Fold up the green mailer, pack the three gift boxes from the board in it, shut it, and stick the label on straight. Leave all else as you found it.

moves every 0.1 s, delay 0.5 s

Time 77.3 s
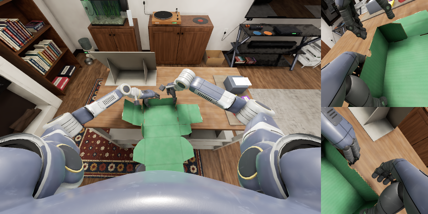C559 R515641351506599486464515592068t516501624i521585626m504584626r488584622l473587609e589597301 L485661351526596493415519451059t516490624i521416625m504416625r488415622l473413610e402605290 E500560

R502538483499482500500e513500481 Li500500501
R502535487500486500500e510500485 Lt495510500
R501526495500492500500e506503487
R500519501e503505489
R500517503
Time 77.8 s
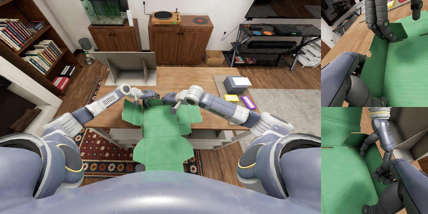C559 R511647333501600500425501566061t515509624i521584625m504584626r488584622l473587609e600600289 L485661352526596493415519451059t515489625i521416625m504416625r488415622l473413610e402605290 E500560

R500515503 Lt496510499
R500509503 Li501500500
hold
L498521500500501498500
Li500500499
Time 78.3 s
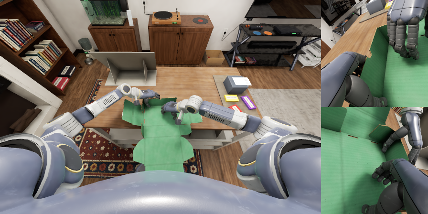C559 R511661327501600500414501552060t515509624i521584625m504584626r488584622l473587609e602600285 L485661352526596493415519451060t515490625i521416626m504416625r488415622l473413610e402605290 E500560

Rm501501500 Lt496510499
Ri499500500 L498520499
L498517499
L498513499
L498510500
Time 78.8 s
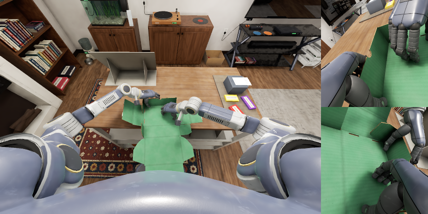C559 R511663327500600501415500552060t515509624i521584625m504584625r488584622l473587609e602601285 L485661352526596493415519450060t515491625i521416626m504416625r488415622l473413610e402605291 E500560

Rm500501501 L498508500
R499505503499501499500 L497507502501502498500i500501501
R497505503499503499500t500501500 L495508503501503499500t498509500
R496505502499503499500i500501500m499503501 L495508504500503499500
R496505502499502499500i500502500 L495508504500503499500t498508499
R495505502499502499500 L494508505501503500500t498507499
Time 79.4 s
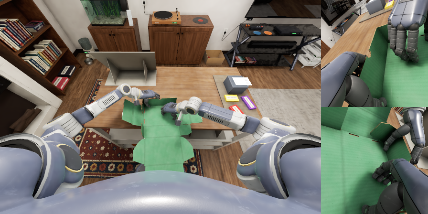C559 R511663327500600500414500552060t515509624i521584625m505584625r488584622l473587609e602601284 L485661351526596492415519451060t514490624i521415625m504416625r488415622l473413610e401605289 E500560

R494505502499502499500m500505501 L494508505501503500500
R494505502499503499500i501502500 L494508506500503500500
R496505502m500506501 L495508505t496505500
R498505502 Lt496503500
Rm500506501 Lt495502500
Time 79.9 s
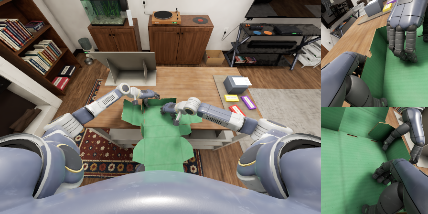C559 R509663327500600500416500555058t515509624i520583625m504582625r488584622l473587609e600603283 L484660351527596492414521454061t515492624i521416626m504416625r488415622l473413610e402605289 E500560

Rm500506501 L497508503501501499500t495501500
Li500499500
Ri500500501m500506501 L498508504t495500500i500499499
Rm500506501 Lt494500500
R500508502
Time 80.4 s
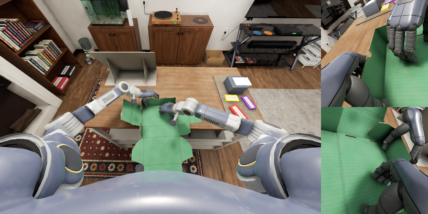C559 R507663327500600500418500558060t515509624i521585625m504583625r488584622l473587609e598605283 L483661352526596491412520456063t516494624i521416626m504416625r488415622l473413610e402605290 E500560

R500510502 Lt494499500
R501511502i500501500 L498506503501497500500
R501512502 L498503502502492500500t493499500
R501512502499500498500m501502500 L499500502502488501500i500501501e479496480
Ri501502499 L500497500502487500500
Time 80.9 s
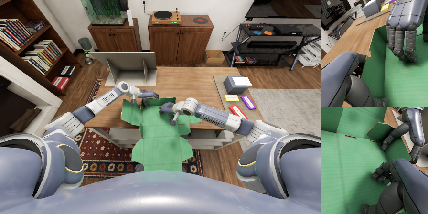C559 R507663327500600500418500558061t515509624i521584626m504586625r488584622l473587609e598605283 L483660352527596491412520457062t516493624i521415625m504416625r488415622l473413610e403605290 E500560

Ri501503499 L501499497501494499500t500499500
Rm500501501 L503504496499501498500t504499500
Ri500503500m500500501 L503508497498504499500t505499500
Rt500503500 L502511499498504499500
Rm500500502 L501512501499502500500
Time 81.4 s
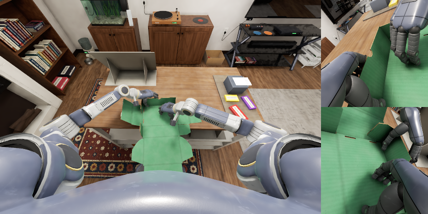C559 R507663327499600501418499558061t515508624i521582626m504587625r488584622l473587609e598605283 L483660351526597497419520445061t510492624i521415625m504416625r488415622l473413610e400605287 E500560

Rm500499502 L500514502i501500500e494500492
Rt501504501i500501501 L500518502e495502491
Ri500499501 L500520502t501500501
Ri500499500
Rt501506500i500497500m500499500 L501520501i500501499
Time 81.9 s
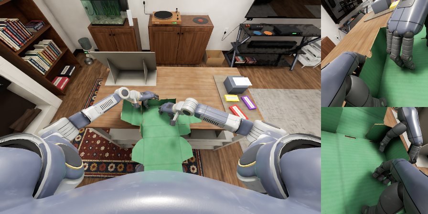C559 R507663327500600501418500558063t515508624i521585625m504586625r488584622l473587609e598606283 L484660349529596495419521445060t514491624i521416626m504416625r488415622l473413610e399606285 E500560

Rt501510500i500496500m500497500 Lt500501501
Rt501515499i500494500m500496500
Rt501514499 Lt499501501
R503508502t501512499i500496500
R505494502499498499500t501507500 Lt498501501
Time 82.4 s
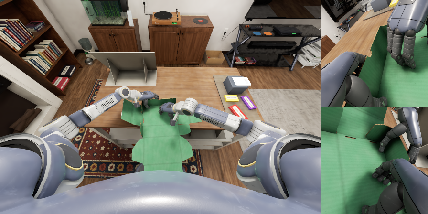C559 R507663328500600501418499558063t514508625i521585626m504586626r488584622l473587609e598606284 L484661350527596495419520445060t516490624i522416626m504416625r488415622l473413610e400605288 E500560

R506479502499496499500t501499500i500498500 Li499499501
R505469503499496500500t500490501i500503500m500501500 Lt497501501
R508469502500496501500t500491500i500504500
R510479501501496502500
Lt497501500
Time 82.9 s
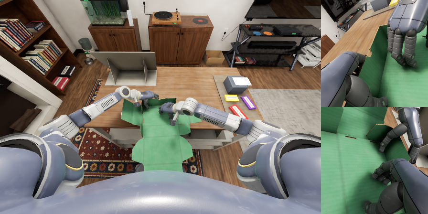C559 R507662328501600500418500557049t515519624i521582626m504585625r488584622l473587609e598605284 L484661350526596494419519445059t517490624i521417625m504416625r488415622l473413610e400604288 E500560

Lt496501500
Li501501500
R500501504 L500503504500500500500
hold
R501502502500500500500 L500504504t499500500
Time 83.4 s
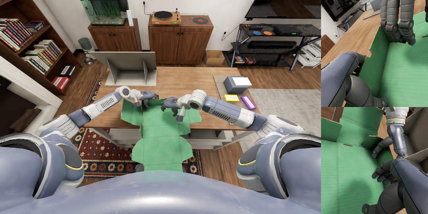C559 R511648327499600501414498552059t515510624i521584626m504584625r488584622l473587609e604597285 L484661350526596494419519445060t516491625i520415626m504416625r488415622l473413610e399604288 E500560

Lt501499500
hold
R503499501500499501500 L499507501
R511492499502497504500 L499513499502501498500t501499500
R521486495503496507500 L500516498502501497500
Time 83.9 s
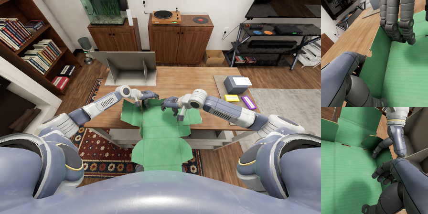C559 R511648326499600501414498551060t515509624i521584626m504584625r488584622l473587609e604597284 L484660349525597493419517444061t513492625i521416626m504416625r488415622l473413610e399603287 E500560

R530483493504494509500 L501517498t501500500
R528486496504495509500 Lt502501500i500500499
R515494500502498505500
Lt504501501
hold
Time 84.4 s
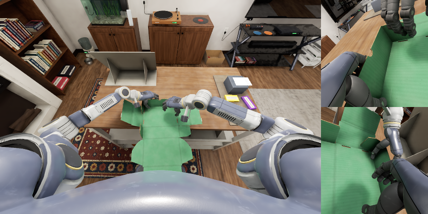C559 R514644325494600504413493549060t515509624i521584626m504584625r488584622l473587609e607596281 L484661349527596495419520445059t514490624i521416626m504416625r488415622l473413610e399605286 E500560

R501503504
Lt504501502i500500501
Ri500501500
Rt500495501i498506501m500491498r500495499l500499500 Lt504502502
Rt500488501i496513500m501473483r500477491l502484500 Lt504502501
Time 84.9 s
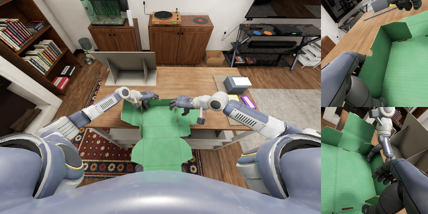C559 R522639323484598508412482544060t515509624i521584626m504584625r488584622l473587609e616589269 L484661350527596496419520445059t514490623i521416625m504416625r488415622l473413610e399605286 E500560

Rt500482499i495517498m502464464r502459469l505460488
Rt500484498i496513498m502472455r502464453l506454464
Ri498508498r502482460l504472455
Ri499503499r501496479l501492467
Rm500499495l500501485
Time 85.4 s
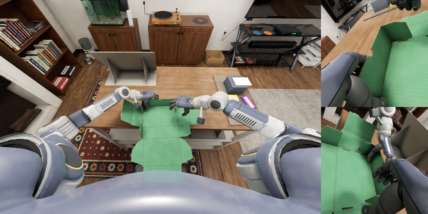C559 R522639323484598508412482544062t515506625i520589626m504579624r488581621l473586609e616589269 L484660350527596496419520445060t514490625i521415626m504416625r488415622l473413610e399605286 E500560

Rr500500498 Li500501500
R507505497501497502500t500507501i499493500r500500496l500501497 Lt505502500
R520509486502493506500t500511501i500488500
R531512478503492510500t500514501i500488500
R533512476504491511500t500513500i500489500
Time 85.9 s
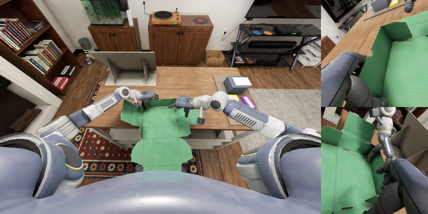C559 R522639323484598508412482544070t515488623i515603625m506544576r490540570l478538564e616589269 L484660350527596496419520445060t514490625i521415626m504416625r488415622l473413610e399605287 E500560

R530512477504490511500t500511500i500494500
R527515478503490511500t500506500i500496500
R523518480503489511500t500505500i500495500e490501459 Lt505502501
R518522481502488511500t500501500i500499500e498493477
R513526485501489510500e499496487
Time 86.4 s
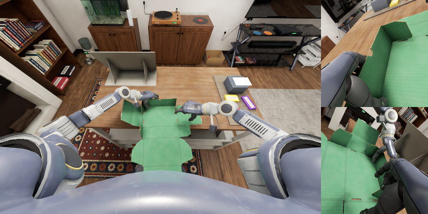C559 R531642316473596510411472535051t515501624i515590625m506544574r490540566l478540560e618590254 L484661350527596496419520445060t515491624i521416626m504416625r488415622l473413610e399605286 E500560

R508530490501491508500i500502500e495505491 Lt505503501
R502532494501493506500e492511495
R498534497500494504500
R498528500500495503500
R499515502 Li500500499
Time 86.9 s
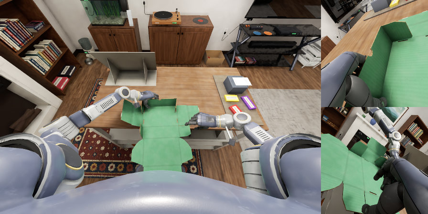C559 R543650303452587508414451515038t515510624i515583625m506544574r490540566l478540560e613595235 L484661350527596496419520445060t515490624i521416626m504416625r488415622l473413610e399605287 E500560

hold
R501502502
L501517498t506503501i501499500
hold
hold
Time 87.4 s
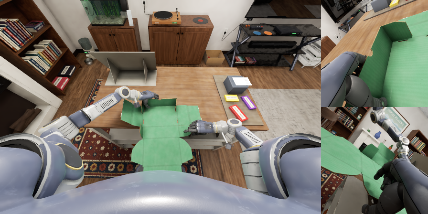C559 R543665299442582504419442504039t515509624i515584625m506544574r490540566l478540560e609603239 L484660350527596496419520445060t515491624i521416626m504416625r488415622l473413610e399605286 E500560

R501503504
Lt505503500i500500501
hold
R501502503 Li499500501
hold
R500502502
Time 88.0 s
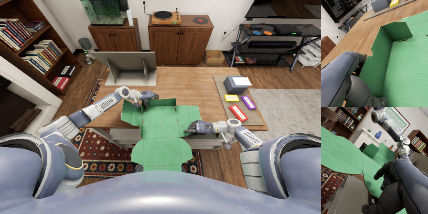C559 R543665299443582504418443504039t515509624i515584625m506544574r490540566l478540560e609604240 L484660350527596496419520445060t515491625i522416625m504416625r488415622l473413610e399605287 E500560

R490503502500499500500
R479503503
R477498503500499498500e502496492 Li500501499
R481491504499499497500e507490492 Li500502499
R487484504499499497500e509486490 Lt505502501
R490478505500500497500e510483489 Li501501500
R488477505500500498500t499503500e510484490
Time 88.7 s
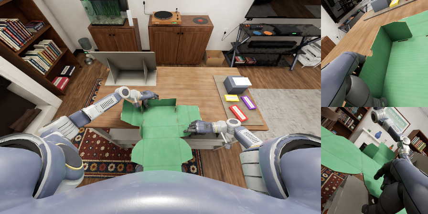C559 R541665299442582503418442504039t515509624i515584625m506544574r490540566l478540560e608605240 L484661350527596496419520445061t515491624i521415626m504416625r488415622l473413610e399605286 E500560

R486479505 Li501500500
R482483505t499503500
R478487505
R475493504 L501517498i500499500
R474499502t499503500e500499499
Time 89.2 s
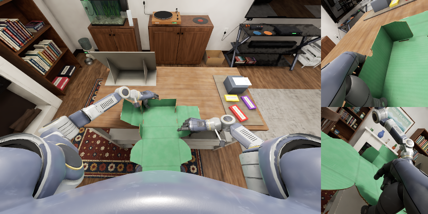C559 R532658300446584502416446503042t516507624i515584625m506544574r490540566l478540560e610602242 L484661350527596496419520445060t515491624i521417625m504416625r488415622l473413610e399605287 E500560

R474506501 Lt505501501
R476513502 Li499500501
R479519502t500504500
R483522502
R491517503 Li500501500
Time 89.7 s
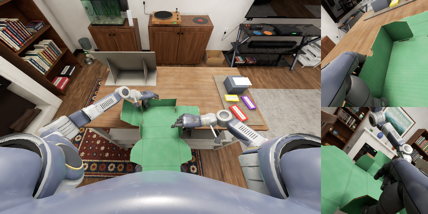C559 R521648301447585502415447503041t515508624i515584625m506544574r490540566l478540560e612601247 L484660350527596496419520445060t515491624i522416625m504416625r488415622l473413610e399605287 E500560

R497508503
Rt501500500
Rt501499501
R502501503t501503500i500496500 Li501501500
R512490503500500498500t500509500i500488500 L502517497501503499500t504501501
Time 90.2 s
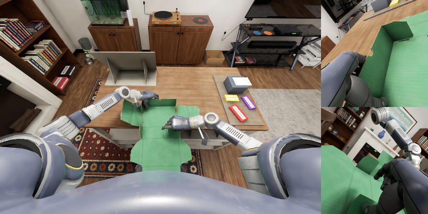C559 R509655300447585502415447503038t514511624i515584625m506544574r490540566l478540560e607607252 L484660350527596495419520445060t515491624i520415626m504416625r488415622l473413610e399605287 E500560

R523478504500500496500t500506499i500493500e524469489 L502517497503505499500
R528478504500499493500t501517497i502483497m500500497r500500498l501500498 L502517497503505499500
R528483503500499491500t502528493i503474493r500500497 L503517496503505500500
R524486502501499487500t502527492i503474492m500500497r500500497l501500497 L503517496503506500500t502502500
R519487501501498483500t499490503i498510503m500500502r500501502l500500501 L502517496503506499500i500500499
